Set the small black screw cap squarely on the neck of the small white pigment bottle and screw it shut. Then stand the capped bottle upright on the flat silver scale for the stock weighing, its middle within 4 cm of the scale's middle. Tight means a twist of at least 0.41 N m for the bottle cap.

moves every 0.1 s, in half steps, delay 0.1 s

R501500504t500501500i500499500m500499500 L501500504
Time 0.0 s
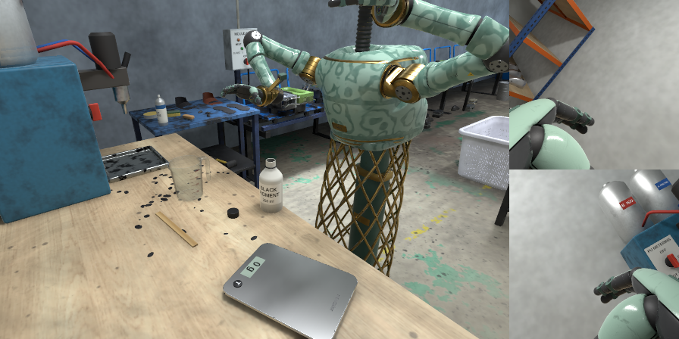C525 R490545464492504400405468506081t513490603i518589604m503590605e500513537 L540491395403501475475505597081t513510603i518411604m503411605e621516407

R500506498504498501500t500509501i500491501m500491500 L494512503500506500500
R496514489511494502500t500511501i500487501m500488500 L486532499500514498500
R492526479516490501500t500515501i500486501m500488500 L475556497501522496500
R490534469523488502500t500512500i500488500m500488500 L464574494501530496500
R487540466527486503500t500502500i500499500m500499500 L460584493501536496500
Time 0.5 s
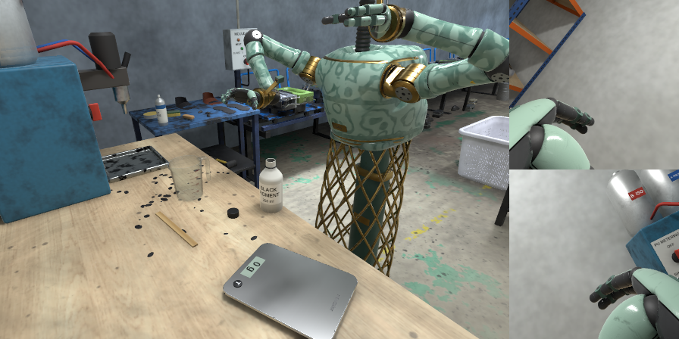C525 R489549461498513401406467498061t513502605i518575606m503578605e500512536 L535501394401503487487505599081t513510603i518411604m503410605e622520406

R488542468529484503500t500513500i500492500m500495500 L458588492503536495500
R488542468529484503500t500504500i500497500m500496500 L458588496503536495500
R488540470529484503500 L459588500501538494500
R488540470529486503500t500503500i500498500m500498500 L462590503501536494500
R488542470527486503500t500499500i500501500m500498500 L465592509503536495500
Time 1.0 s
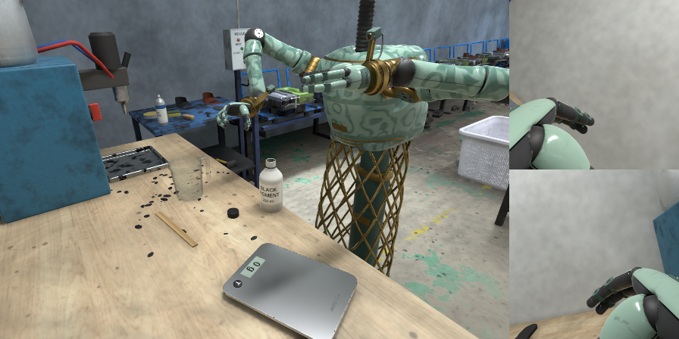C525 R486560451510537408408468477046t513511605i518568606m503571605e501510529 L524523393402507519519503598081t513510603i518411604m503410605e625531404

R490542469527486503500 L468594514503534495500
R490542469527486503500i500501500 L473594521501528494500
R491542471527484503500 L481596530501520494500
R491542473527484503500 L487598539
R491544473527486505500 L492596546
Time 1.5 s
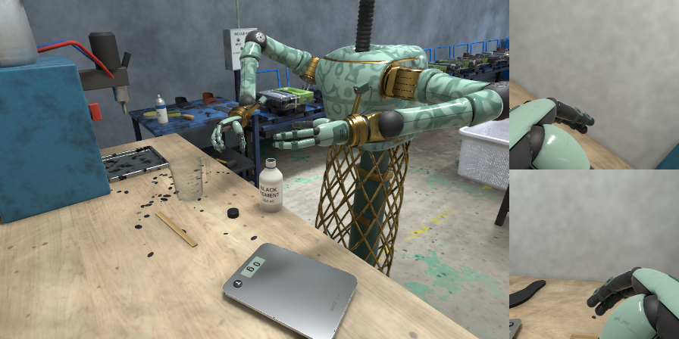C525 R483574441522562425415475454046t513510605i518569606m503569605e502512520 L516552399412511546546500589081t513510603i518411604m503410605e620538402

R491546473527486505500 L500590555
R493548473527486503500 L507588560e476546500
R493548475527484503500 L512586563
R496548476527484503500 L514582566
R494550479527486505500 L517580570
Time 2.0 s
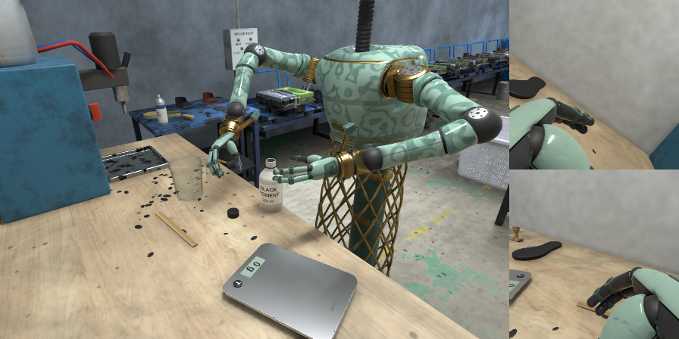C525 R481588433530580448424487436046t513510605i518569606m503569605e501521512 L517576414411510545545500589081t513510603i518411604m503410605e614549402

R493548487525488505500 L518572566
R493540497521490504500 L517556556
R502530500514492501500 L514540542500502500500
R506522501510494500500 L512530530
R506512501506496501500 L510518521
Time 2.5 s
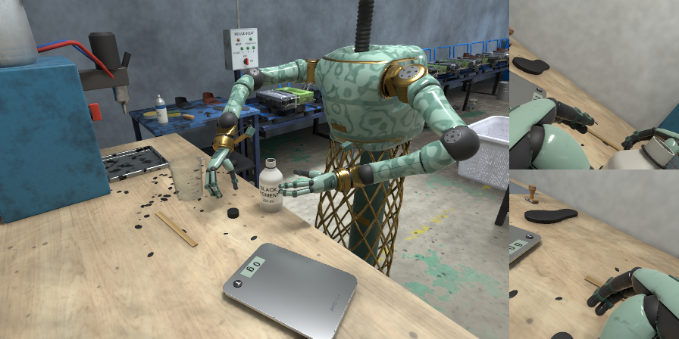C525 R479600430532589468431499428046t513510605i518569606m503569605e499540510 L521592428412510546546500589081t513510603i518411604m503410605e608560404

R507504503 L504506511
hold
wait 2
L500500502
hold
R505498507
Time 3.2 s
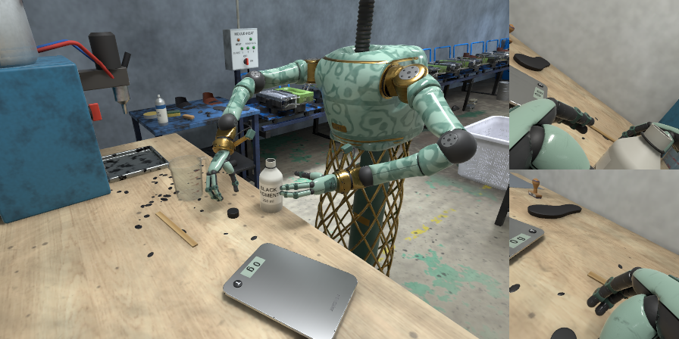C525 R479601430533590470432500427046t513510605i518569606m503569605e500542509 L521594430412510546546500589081t513510603i518411604m503410605e607562405

R508498509
R508496509
hold
hold
R508508499 L488500510
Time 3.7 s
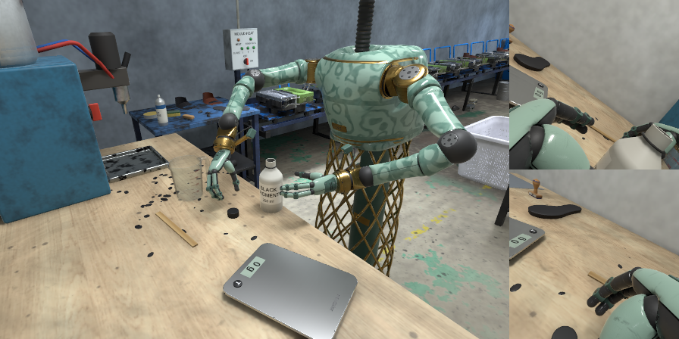C525 R479601431532590470432500427046t513510605i518569606m503569605e499541510 L521594429412510546546500589081t513510603i518411604m503410605e607562405

R513520493 L471502518498500500500
R513532492500500502500 L456504525
R511540494 L449504530t500498501i500503501m500503500e452524515
R510538498 L454504527t500493502i500505501
R507528503 L466502523t500497501i500503501m500503500
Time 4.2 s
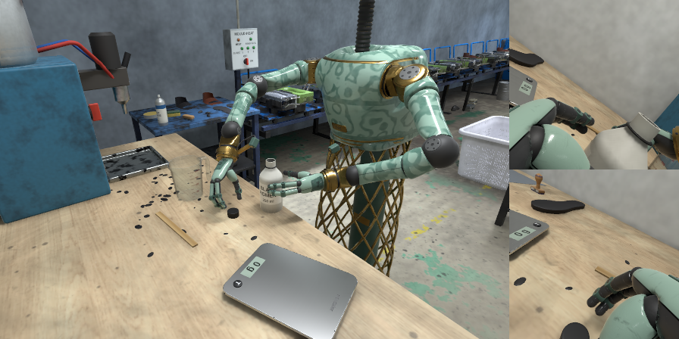C525 R481608428532590470432500427046t513510605i518569606m503569605e502546506 L512595434412510546546500589081t513510603i518411604m503411605e599566407

R507518503t500506499i500496499m500498499 L479500516t500494500i500505500m500505500
R507510505t500503500i500497500m500496500 L488500510t500496500i500505500m500505500
Rt500511500i500489500m500488500 L493500507t500496500m500505500
R505500505t500510500i500489500m500488500 L497500505t500496500i500504500m500505500
Rt501512498i500492499m500497499 Lt500496500i500504500m500505500
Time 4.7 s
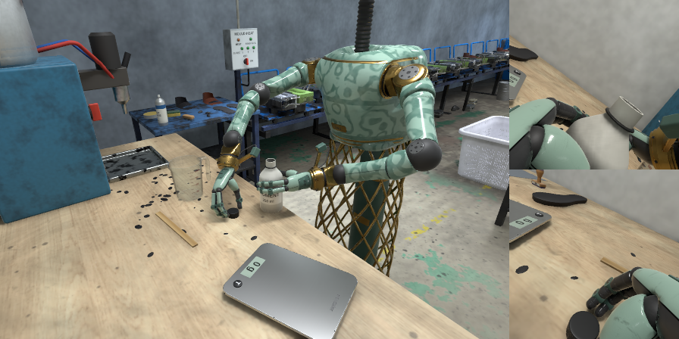C525 R481613428532590470432500427037t513515605i518565606m504565605e503551505 L506595437412510546546500589071t513502605i518420605m503418605e593568409

R505500505t500499500i500499500m500498500 L499500504t500496500i500504500m500505500
Rt501513497i500490498m500496499 Lt500496500i500504500m500505500
Rt502526491i499480494m500489497 Lt500496500i500504500m500505500
Rt505539481i499472488m500486494 Lt500496500i500504500m500505500
Rt504536483i499475489m501488495 Lt500496500i500504500m500505500
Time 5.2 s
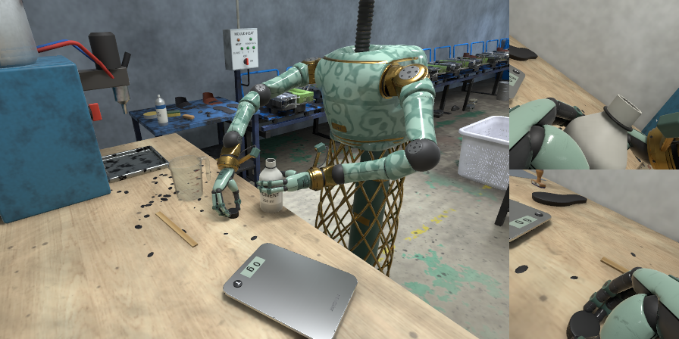C525 R481613428532590470432500427025t513520604i518558606m503558605e504552504 L506595438412510546546500589059t513497605i518425605m504425605e592568409

Rt503534485i499475490m501488496 Lt500496500i500499500m500505500
Rt502531487i500478492m501489497 Lt500501500i500499500m500505500
Rt502527490i499481493m500491497 Lt500492500i500506500m500502500
Rt501523492i501483495m501493498 L503498506t501475497i500518499m500508499
Rt500518494i499486496m501494498 Lt503460489i499527495m500512497
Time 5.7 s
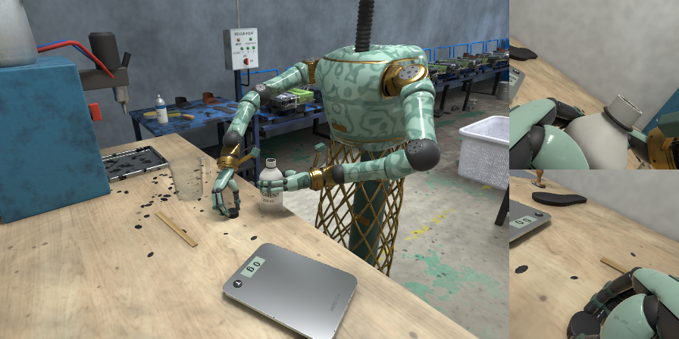C525 R481613428532590470432500427024t513521604i517558605m503557605e504552504 L506595437412510546546500589054t513495605i518426605m504429605e592568409

Rt500515496i498489497m501495499 Lt504458487i499527494m500515496
Rt500513497i499490498m500496499 L500500502t504459486i499530493m500518496
Rt500512497i499491498 Li500529493m500517496
R507496507m500496499
R505490507t500515496i500489497
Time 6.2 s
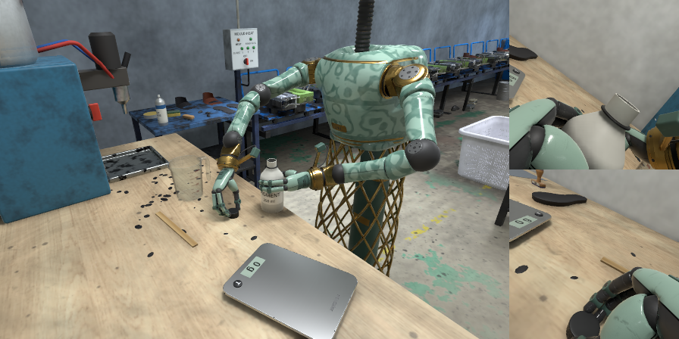C525 R481613427532590470432500427025t513520604i518558606m503557605e504552504 L506595438412510546546500589045t513489604i517431605m503432605e592568410

R505478507500500500500t501519495i500486496m501494498
R505462505500498500500t502521494i499485495m501493497
R505450505500494500500
R507442505500490500500
R507438505500486500500t503522494
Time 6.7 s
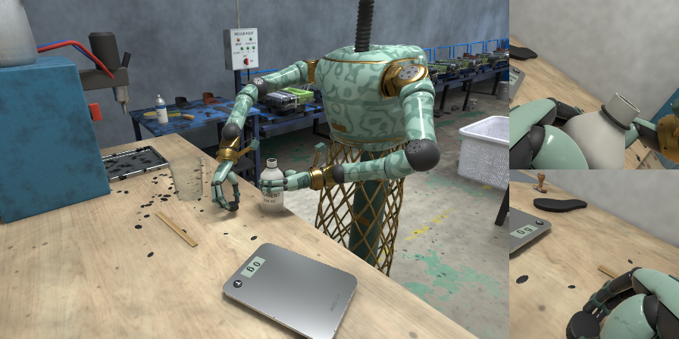C525 R481606428532590471433500425025t512520604i518557605m504557605e502546506 L506595438412510546546500589044t513489604i518432604m503432605e592568410

R505438507500484500500
R508438509500486500500 L500494502
R510438508500486500500e497484507 L501488504500496500500
R510438510500486500500t502520494i500487496m500494498e497488507 L496482509500492500500
R513438516500486500500 L483482515498486500500
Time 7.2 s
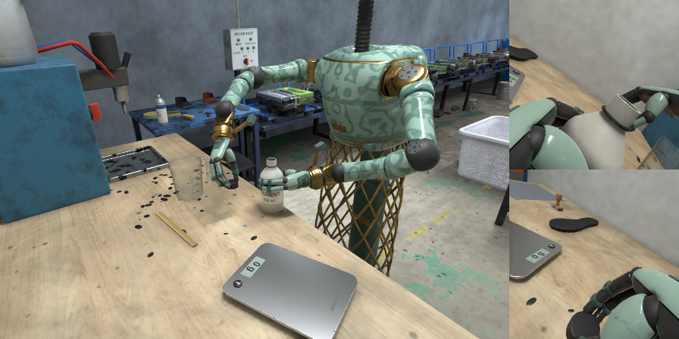C525 R482589428536590476444500417025t512520605i518557605m504557605e499538509 L506594438411510545545500589044t512489604i518432604m503432605e592568409

R518442519498486500500t502519495i499488497 L470486524498480500500
R521446525498486498500t503518495m500495498 L459494532500478500500
R526450530500486498500i499489497 L461502532500478500500
R533458535500486500500t503517496 L472510524500480500500
R540472539500486500500 L486514515500486500500
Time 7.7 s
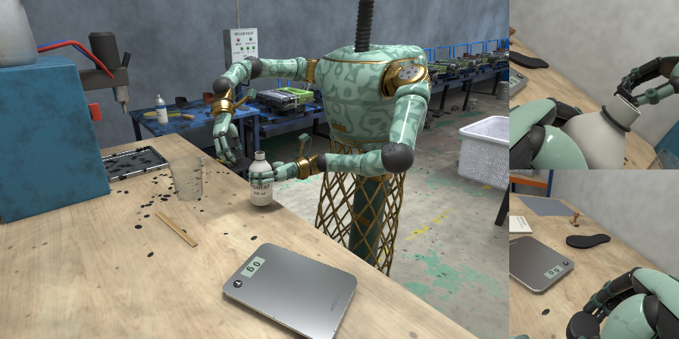C525 R486575432539590480454500411025t512520605i518557605m503557605e497530515 L498592442405510531531500595044t512489604i518432604m503432605e581573418

R545486543502486498500t502517495 L497514507500494500500
R544498539502486500500 L502512502
R534510530500488500500 L504512499
R522518520500492500500 L504514499500500498500
R512520510502494498500t502520494i499487496m501494498 L502518502
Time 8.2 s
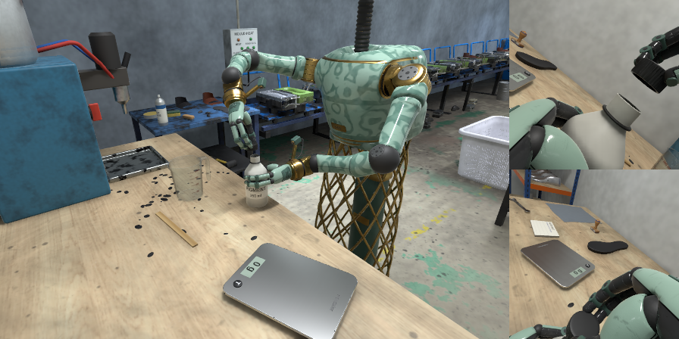C525 R496570442541590485466500406025t513520604i518557606m503557605e496526526 L494595445403510522522501597044t512488604i518432604m503432605e578576422

R505516505502496498500i499486496 L500518502
Rt502521494
hold
hold
Rt502519494i498487496
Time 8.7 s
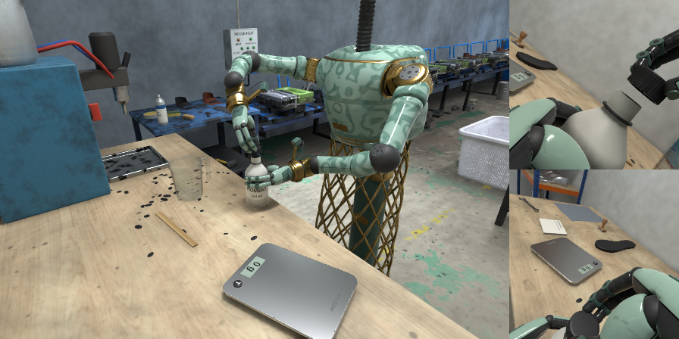C525 R498574445542590487470500405024t513520604i519557606m504557605e495528526 L494596444403510522522501598043t517488604i520433604m504433605e577576423

hold
hold
R498502498
R495502497t502521494i500486496
hold
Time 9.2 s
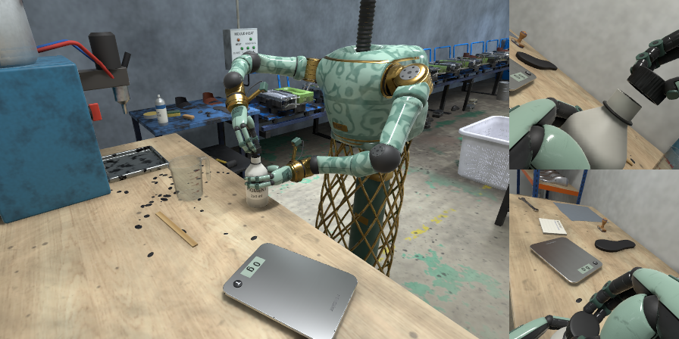C525 R498574444542590487470500405025t513520604i517557605m504557605e495529526 L494596444403510522522501597043t517488604i520433604m504433605e577576423

hold
hold
R500502500500500502500t502519495
R503504495505500505500
R504504491507500507500e503498485
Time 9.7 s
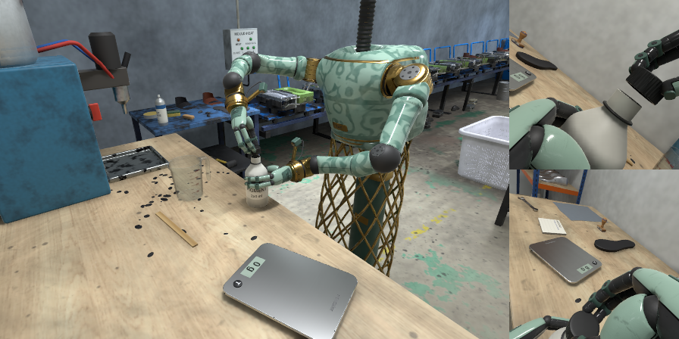C525 R497574444542590487470500405024t513520604i519557605m504557605e495529525 L494596444403510522522501597043t517488604i520433604m504433605e577576423

R503506493507500505500t502518495i498488496e504498487
R502510498505500503500
R500510500m500495498
R500510502500500502500t502520494
R500510502t502521494i500487496m500494498
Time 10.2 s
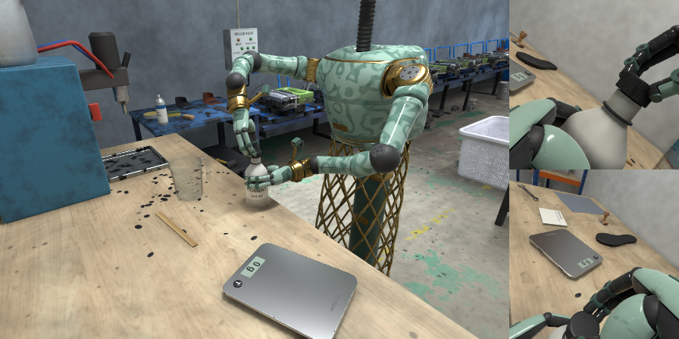C525 R498576443538592492470504405025t513520604i517557605m504557605e496528522 L494596444403510522522501597043t517488604i520433604m504433605e577576423

R500510502i500486496
R500510500t502522493
R500508500
R500506502
Rt503521494
